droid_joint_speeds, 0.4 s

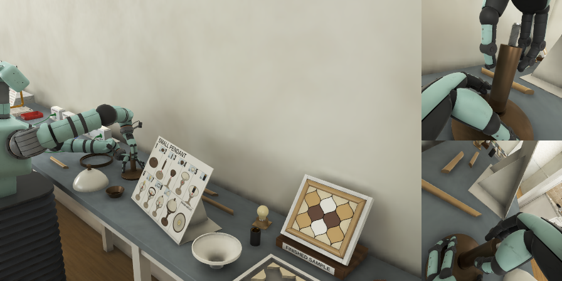R joints 108 42 -104 75 -128 133 -67, 541 -214 102, 0 0 -100, -38 -93 0, 30, tips 14 18 105, 18 60 105, 4 61 106. L joints 65 3 -45 52 103 -40 19, 537 -211 27, -38 -76 -53, -86 50 -10, 81, tips 15 8 102, 18 -89 104, 3 -90 104. Torso joints 227. Base. Camera -415 -1763 845, 65 68 -35, 72 -69 0

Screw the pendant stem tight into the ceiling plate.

[0.07, 0.53, 0.01, 1.13, -0.48, -1.05, -0.71, 0.63, 0.000, 0.000, 0.000, -0.002, 0.001, 0.000, 0.000, 0.000, 0.000, 0.00, 0.00, 0.00, 0.00, 0.00, 0.00, 0.01, 0.13, 0.000, 0.000, 0.000, 0.000, 0.000, 0.000, 0.000, -0.001, 0.003, -0.002, 0.000, 0.000, 0.000]
